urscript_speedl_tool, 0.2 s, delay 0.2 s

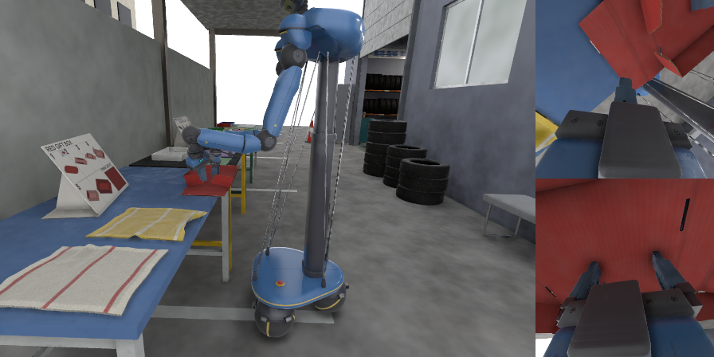R -284 417 1577, -1 100 0, -3 0 100, 94. L -284 340 1251, 10 91 41, 67 -37 65, 0. Base. Camera 1232, 1 26 97, 100 -3 0

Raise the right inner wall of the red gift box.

speedl(in_tool([0.000, 0.000, 0.000, 0.00, 0.00, 0.00]), a=5) # right
rq_move(0) # right
speedl(in_tool([-0.099, 0.003, 0.042, -0.21, 0.24, -0.64]), a=5) # left
rq_move(255) # left
set_base([0.000, 0.000, 0.00])
